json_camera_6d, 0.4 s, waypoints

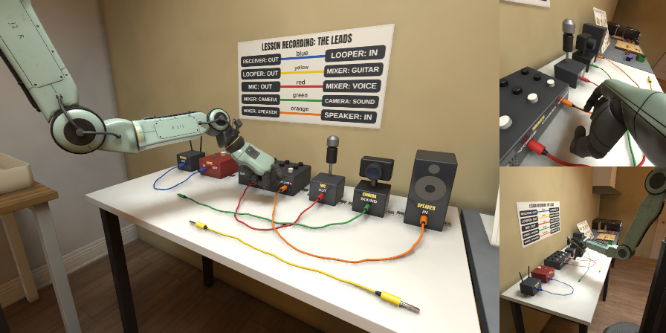R 48 58 879, 14 76 63, 88 20 -44, 20, tips 22 29 129, 23 84 130, 8 52 90, -14 49 79. Base. Camera 375, -1 -96 -30
{"arm": {"position": [0.048, 0.058, 0.879], "rotation": [0.460, -0.614, 0.641, 0.877, 0.201, -0.437], "gripper": 0.020, "thumb": [0.022, 0.029, 0.129], "index": [0.023, 0.084, 0.130], "middle": [0.008, 0.052, 0.090], "ring": [-0.014, 0.049, 0.079]}, "base": [0.000, 0.000, 0.000]}

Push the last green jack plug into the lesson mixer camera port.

{"arm": {"position": [-0.045, 0.057, 0.883], "rotation": [0.062, -0.658, 0.751, 0.998, 0.057, -0.032], "gripper": 0.020, "thumb": [0.022, 0.029, 0.129], "index": [0.023, 0.084, 0.130], "middle": [0.008, 0.052, 0.090], "ring": [-0.014, 0.049, 0.080]}, "base": [0.000, 0.000, 0.000]}
